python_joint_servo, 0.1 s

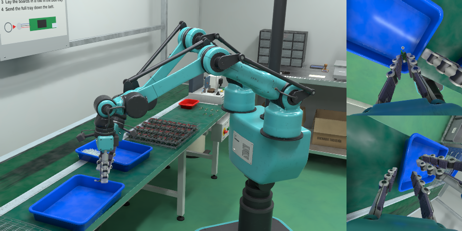R joints -16 58 132 21 61 52, 751 109 81, 38 43 -82, 55 61 57, 42. L joints 0 65 114 -1 87 -4, 766 186 81, 5 1 -100, -7 -100 -2, 14. Torso joints 128. Camera 986 1463 726, -33 -89 -31, -94 34 2
right.servo_j([-0.278, 1.016, 2.300, 0.360, 1.062, 0.910])
right.gripper.move(0.042)
left.servo_j([0.006, 1.133, 1.996, -0.012, 1.514, -0.075])
left.gripper.move(0.014)
torso.move(0.128)

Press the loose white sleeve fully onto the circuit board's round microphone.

right.servo_j([-0.278, 1.018, 2.299, 0.360, 1.064, 0.909])
left.servo_j([0.024, 1.217, 1.937, -0.001, 1.565, -0.032])
left.gripper.move(0.008)
